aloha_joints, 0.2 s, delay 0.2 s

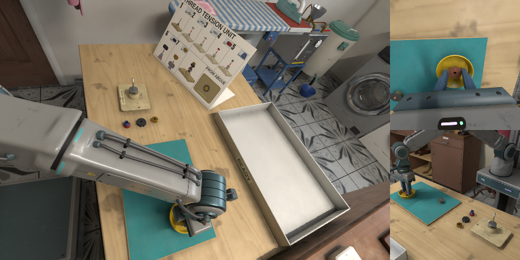R joints 17 54 -3 63 3 64 -27, 686 -210 38, 0 -1 -100, 12 -99 1, 33. Torso joints 436. Camera 562 -274 598, 32 49 -81, 94 -24 23
[0.292, 0.936, -0.059, 1.091, 0.045, 1.111, -0.464, 0.30, 0.436]

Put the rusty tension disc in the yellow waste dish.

[0.292, 0.952, -0.058, 1.099, 0.045, 1.086, -0.464, 0.25, 0.436]
